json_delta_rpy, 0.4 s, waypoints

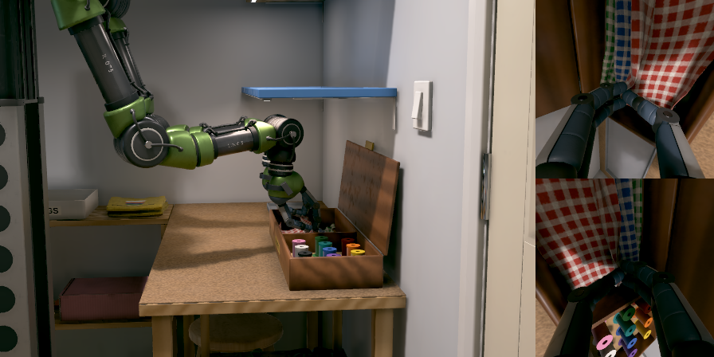R 598 -50 71, 56 -1 -83, 83 0 56, 0, tips 0 -9 146, 12 3 147, -12 2 146. L 598 131 70, 56 0 -83, -83 0 -56, 0, tips 0 5 145, 12 -5 146, -12 -4 145. Base. Camera 353 -1629 410, 9 99 -14, 100 -9 -1

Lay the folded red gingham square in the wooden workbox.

{"right": {"position": {"x": 24.9, "y": 0.1, "z": -20.5}, "rotation": {"roll": 0.2, "pitch": 6.0, "yaw": 0.0}, "thumb": {"thumb_x": 0.0, "thumb_y": 28.5, "thumb_z": -17.2}, "index": {"index_x": 0.0, "index_y": -22.6, "index_z": -12.6}, "middle": {"middle_x": 0.0, "middle_y": -19.6, "middle_z": -10.9}}, "left": {"position": {"x": 24.8, "y": 0.0, "z": -20.4}, "rotation": {"roll": 0.0, "pitch": 5.7, "yaw": 0.0}, "thumb": {"thumb_x": 0.0, "thumb_y": -25.7, "thumb_z": -16.1}, "index": {"index_x": 0.0, "index_y": 20.5, "index_z": -11.0}, "middle": {"middle_x": 0.0, "middle_y": 17.5, "middle_z": -9.3}}, "base": {"forward": 0.0, "left": -0.1, "turn_left": 0.0}}
